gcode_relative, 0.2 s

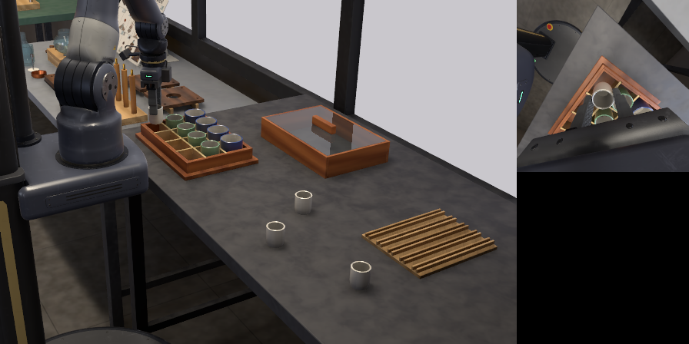R 308 209 101, 1 0 -100, 59 81 1, 38. Base. Camera -392 -1458 790, 47 76 -44, 86 -52 3

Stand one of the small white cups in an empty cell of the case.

G91 G1 X1.6 Y-0.6 Z-19.6 A0.0 B0.3 C0.0 S28.9
